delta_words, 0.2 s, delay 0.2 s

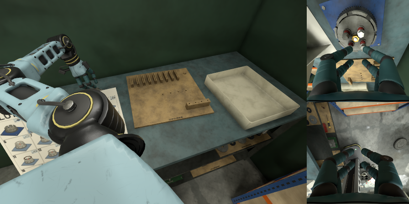R 462 368 -100, 0 100 0, 25 0 -97, 15, tips 19 -16 131, 19 15 131, -19 16 131, -19 -16 131. L -316 494 552, 26 96 -1, -9 4 99, 21, tips 19 19 131, 19 -19 131, -19 -18 131, -19 18 131. Base. Head 58 49. Camera 641, 0 75 66, 100 0 0

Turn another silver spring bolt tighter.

R right 0 tipaway 0t500500500i500500500r500500500 L left 11 down 1 near 8 tipaway 2 ccw 33 tipleft 3 close 1t500501500i500500501m500500500r500500500 B500500500 E499500
